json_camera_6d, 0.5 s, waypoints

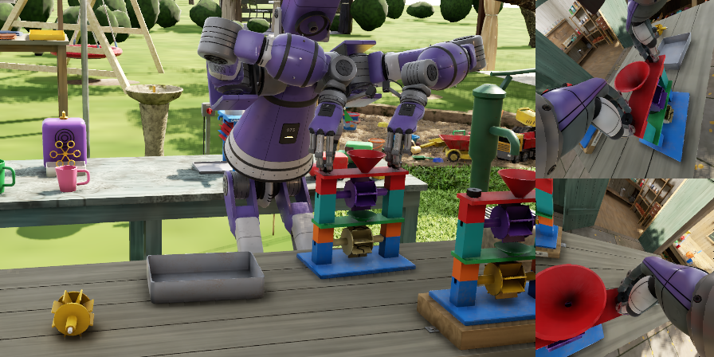R 138 -34 1766, -4 97 25, -37 22 -90, 21, tips 14 28 125, 24 62 126, 7 65 126, -10 40 66. L 306 -43 1827, -4 97 25, 41 -22 89, 23, tips 16 -25 125, 24 -65 125, 6 -63 126, -10 -40 66. Base. Camera 665, 4 -97 -25
{"right": {"position": [0.138, -0.034, 1.766], "rotation": [0.930, 0.125, -0.347, -0.367, 0.223, -0.903], "gripper": 0.021, "thumb": [0.014, 0.028, 0.125], "index": [0.024, 0.062, 0.126], "middle": [0.007, 0.065, 0.126], "ring": [-0.010, 0.040, 0.066]}, "left": {"position": [0.306, -0.043, 1.827], "rotation": [-0.912, -0.135, 0.387, 0.408, -0.218, 0.886], "gripper": 0.023, "thumb": [0.016, -0.025, 0.125], "index": [0.024, -0.065, 0.125], "middle": [0.006, -0.063, 0.126], "ring": [-0.010, -0.040, 0.066]}, "base": [0.000, 0.000, 0.000]}

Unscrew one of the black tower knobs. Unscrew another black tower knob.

{"right": {"position": [0.138, -0.034, 1.767], "rotation": [0.980, 0.082, -0.181, -0.195, 0.242, -0.950], "gripper": 0.004, "thumb": [0.017, 0.048, 0.119], "index": [0.022, 0.053, 0.123], "middle": [0.006, 0.057, 0.122], "ring": [-0.010, 0.040, 0.061]}, "left": {"position": [0.306, -0.043, 1.828], "rotation": [-0.972, -0.095, 0.215, 0.232, -0.236, 0.944], "gripper": 0.005, "thumb": [0.017, -0.043, 0.120], "index": [0.023, -0.055, 0.123], "middle": [0.006, -0.054, 0.122], "ring": [-0.010, -0.040, 0.063]}, "base": [0.000, 0.000, 0.000]}
